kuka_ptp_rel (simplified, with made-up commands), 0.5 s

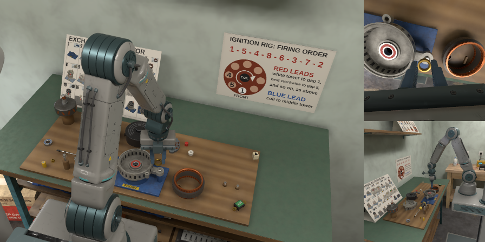R joints -1 19 -10 133 6 29 -31, 415 -51 125, 0 0 -100, 29 -96 0, 25. Torso joints 589. Base. Camera -416 -314 1087, 73 17 -67, 26 -96 4

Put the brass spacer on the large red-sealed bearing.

PTP_REL {A1 -13.23, A2 0.92, A3 -2.23, A4 1.14, A5 2.62, A6 -1.98, A7 14.62}
GRIP(13.8)
SET_torso({t1 1.2})
